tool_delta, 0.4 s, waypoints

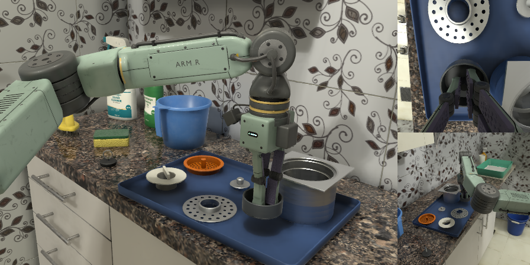R 115 321 632, 0 100 0, 66 0 75, 8. Base. Camera 1211, 0 31 95, 100 -1 0

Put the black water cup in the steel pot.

R489513428499500511492
